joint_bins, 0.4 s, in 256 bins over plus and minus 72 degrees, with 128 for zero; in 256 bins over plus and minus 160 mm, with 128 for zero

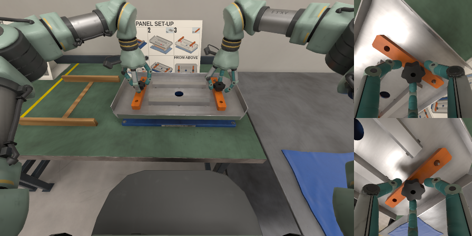R joints 112 26 -109 73 -102 105 -93, 587 -178 960, 0 0 -100, 24 -97 0, 55, tips 0 -35 147, 31 18 146, -31 18 147. L joints 106 24 -98 71 -113 114 76, 592 162 959, 0 0 -100, 38 92 0, 55, tips 0 35 146, 31 -18 146, -31 -18 147. Torso joints 261. Base. Head 0 48. Camera 106 0 1294, 66 0 -75, 0 -100 0

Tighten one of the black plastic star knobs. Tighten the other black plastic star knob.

130 128 124 129 132 125 52 82 128 134 128 123 125 128 134 125 128 124 129 136 129 119 134 204 83 128 122 128 123 131 128 134 131 128 128 128 128 128 128 128
